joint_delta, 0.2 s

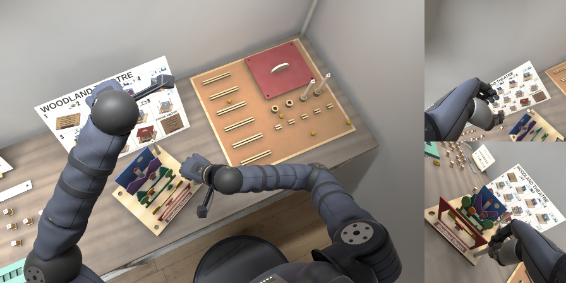R joints 32 24 -48 123 19 -89 33, 466 -44 128, 7 -2 -100, 90 44 5, 4, tips 14 37 125, 24 52 125, 6 58 126, -10 43 56, -22 42 50. L joints 98 13 -62 79 58 -103 56, 610 25 446, 0 0 -100, -100 0 0, 30, tips 15 -24 124, 21 -69 126, 4 -69 125, -12 -70 122, -27 -72 109. Torso joints 787. Base. Camera 249 27 1083, 28 -19 -94, -56 -83 0

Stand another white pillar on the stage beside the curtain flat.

R498501499497498504499496t498511496i499498499m500489495r500500500l500500500 L500500500500500500500499t500500500i500500500m500500500r500500500l500500500 B500500500
